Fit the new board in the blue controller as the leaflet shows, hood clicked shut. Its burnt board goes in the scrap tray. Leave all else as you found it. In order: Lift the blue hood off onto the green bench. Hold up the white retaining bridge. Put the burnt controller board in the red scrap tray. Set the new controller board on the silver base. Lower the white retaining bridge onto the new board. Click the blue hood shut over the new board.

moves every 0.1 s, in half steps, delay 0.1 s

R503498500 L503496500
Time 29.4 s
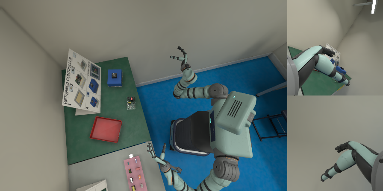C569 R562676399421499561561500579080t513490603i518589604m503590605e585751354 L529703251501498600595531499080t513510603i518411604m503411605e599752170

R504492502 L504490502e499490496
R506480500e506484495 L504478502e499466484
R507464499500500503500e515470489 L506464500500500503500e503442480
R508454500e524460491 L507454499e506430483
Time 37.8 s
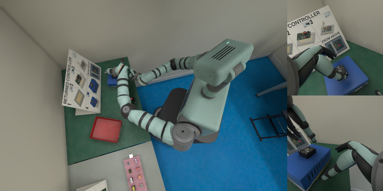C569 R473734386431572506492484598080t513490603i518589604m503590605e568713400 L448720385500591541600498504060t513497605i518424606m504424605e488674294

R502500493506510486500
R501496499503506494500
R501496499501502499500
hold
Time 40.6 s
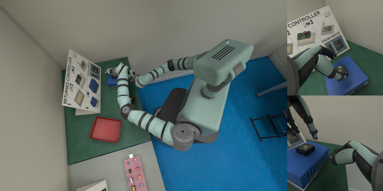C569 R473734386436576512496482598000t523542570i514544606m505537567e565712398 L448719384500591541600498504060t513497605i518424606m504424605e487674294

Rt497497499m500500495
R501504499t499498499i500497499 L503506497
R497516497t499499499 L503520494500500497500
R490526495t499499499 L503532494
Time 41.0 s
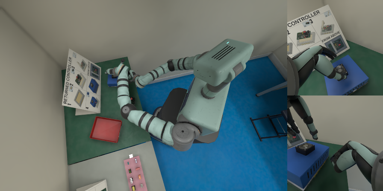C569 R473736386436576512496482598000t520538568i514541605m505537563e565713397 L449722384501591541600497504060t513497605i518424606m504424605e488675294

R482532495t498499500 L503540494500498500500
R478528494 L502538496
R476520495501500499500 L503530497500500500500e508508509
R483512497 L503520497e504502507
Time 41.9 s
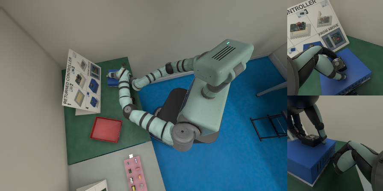C569 R467744385436576512496481598000t518537568i514540605m505537563e561713391 L449731384500591541600498504060t513497605i518424606m504424605e490679295

hold
hold
Lt500496500i500504500m499505501
hold
Lt500496500
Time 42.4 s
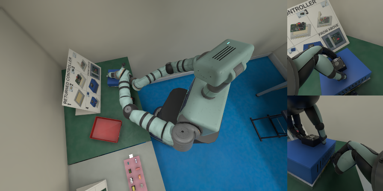C569 R467744385436576512496481598000t518537568i514540605m505537563e561713391 L449731384500591541600498504058t513496605i518426606m504424605e490679295

Lt500496500i500504500m499505501
Lt500496500i500504500m499505500
Lt500496500i500504500
Lt500496500i500504500
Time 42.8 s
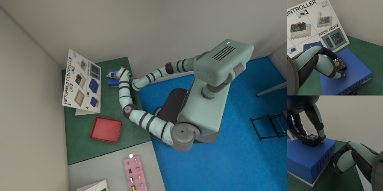C569 R467744385436576512496481598000t518537568i514540605m505537563e561713391 L449731384500591541600498504050t513491605i518431606m504425605e490679295

Lt500496500i500505500
Lt500496500i500505500
Lt500501500i500506500m499500501
Li500506500
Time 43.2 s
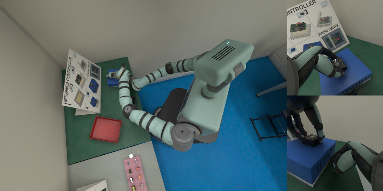C569 R467744385436576512496481598000t518537568i514540605m505537563e561713391 L449731384500591541600498504045t513488605i518436606m504425605e490679295

Li500506500
Lt500485498i500510498m499505500
Lt502470492i499520494m500511499
Lt504460485i499527489m500516498
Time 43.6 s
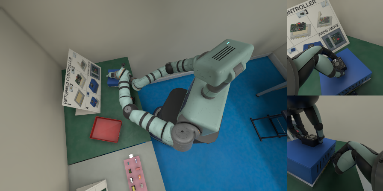C569 R467744385436576512496481598000t518537568i514540605m505537563e561713391 L449731384500591541600498504041t513486604i518439606m504426604e490679295

hold
R499498499 Lt504460484i500532487m499510499
R493500498499500501500 Lm500507499
R490502498
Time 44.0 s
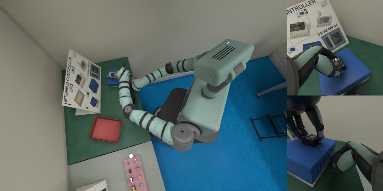C569 R466744385436576512496481598000t518537568i514540605m505537563e561713391 L449731384500591541600498504034t512484604i516438605m504437604e490679295

R490504498
R492506500
R493510498
R492514497
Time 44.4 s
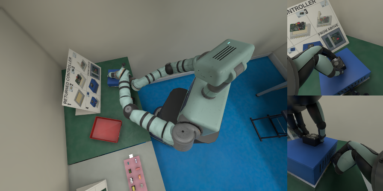C569 R465745385436576512496482598000t518537568i515539604m505537563e560713390 L449731384500591541600498504033t512484604i516438606m504437604e490679295

R489516497
R489516497499498499500i500502501
hold
Lt504463484i500534486m500509497
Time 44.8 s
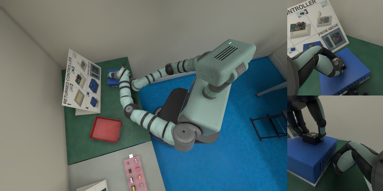C569 R465746385435576511496482598000t518537568i515539604m505537563e560713389 L449731384500591541600498504033t513483604i517437606m504436604e490679295

R489516500
Ri499503501
hold
R487518498 L500500500499500496500
L499498501499502493500
Ri499504501 L499496501500502492500
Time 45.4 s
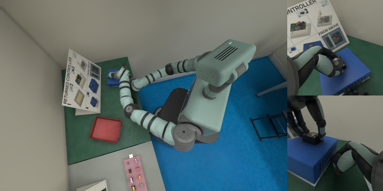C569 R465746385435575511496482598000t518537568i515539604m505537563e560713389 L449731383501592540600496505033t513483604i519437606m505436604e490679296

L497494500502502490500
L497492500502502490500
L497486500500502492500
L497478500
